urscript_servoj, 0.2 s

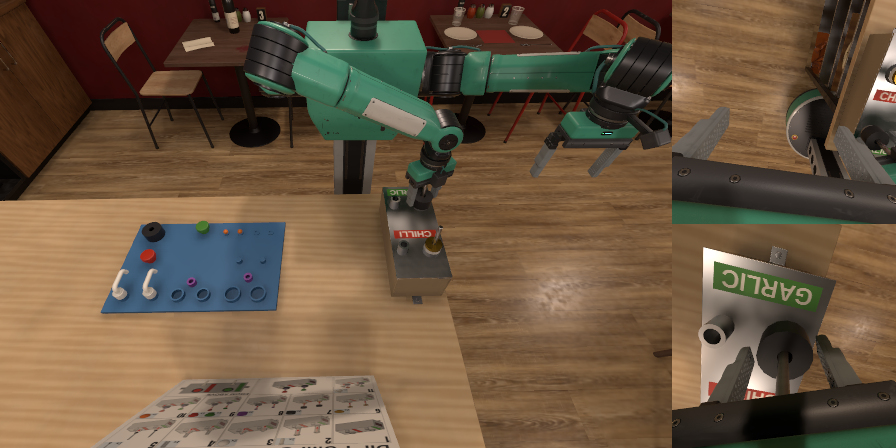R joints 121 -8 -110 99 -60 64 70, 407 161 137, 0 -1 -100, -42 91 -1, 65. L joints 118 67 -91 104 -72 111 -139, 501 401 317, 0 0 -100, 0 -100 0, 110. Torso joints 604. Base. Camera 987 -64 758, -62 -1 -79, -1 100 -1
servoj([2.1146, -0.1372, -1.9265, 1.7326, -1.0524, 1.1172, 1.2148]) # right
rq_move(103) # right
servoj([2.0653, 1.1616, -1.5845, 1.8208, -1.2593, 1.9423, -2.4237]) # left
rq_move(0) # left
set_torso([0.604])
set_base([0.000, 0.000, 0.0000])

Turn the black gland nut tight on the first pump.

servoj([2.0452, -0.1151, -1.8662, 1.7319, -1.1319, 1.1870, 0.7497]) # right
set_base([0.000, 0.000, -0.0003])
